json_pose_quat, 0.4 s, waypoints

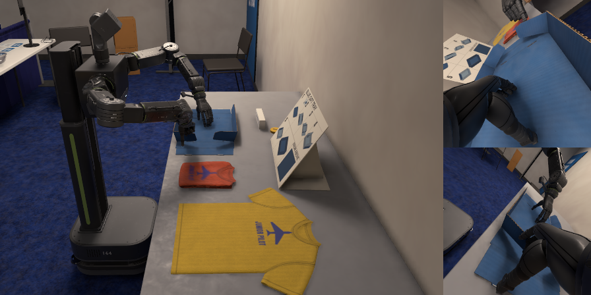R 426 -226 58, 0 0 -100, 9 100 0, 61, tips 12 -11 103, 13 88 104, 5 37 63, -8 34 56, -18 33 50. L 495 66 13, 2 -2 -100, -40 91 -2, 81, tips 13 9 103, 18 -90 104, 3 -90 105, -10 -90 103, -24 -88 86. Base. Camera 560 -1746 808, 2 89 -46, 100 -2 1
{"right": {"position": [0.426, -0.226, 0.058], "rotation": [0.001, -0.043, -0.999, 0.000], "gripper": 0.061, "thumb": [0.012, -0.011, 0.103], "index": [0.013, 0.088, 0.104], "middle": [0.005, 0.037, 0.063], "ring": [-0.008, 0.034, 0.056], "little": [-0.018, 0.033, 0.050]}, "left": {"position": [0.495, 0.066, 0.013], "rotation": [0.007, -0.207, 0.978, -0.011], "gripper": 0.081, "thumb": [0.013, 0.009, 0.103], "index": [0.018, -0.090, 0.104], "middle": [0.003, -0.090, 0.105], "ring": [-0.010, -0.090, 0.103], "little": [-0.024, -0.088, 0.086]}, "base": [0.000, 0.000, 0.000]}

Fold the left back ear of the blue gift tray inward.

{"right": {"position": [0.437, -0.193, 0.059], "rotation": [0.000, -0.044, -0.999, -0.001], "gripper": 0.060, "thumb": [0.012, -0.011, 0.104], "index": [0.012, 0.089, 0.103], "little": [-0.018, 0.032, 0.050]}, "left": {"position": [0.495, 0.067, 0.001], "rotation": [0.000, -0.210, 0.978, -0.001], "thumb": [0.016, 0.007, 0.103], "middle": [0.001, -0.090, 0.107]}}
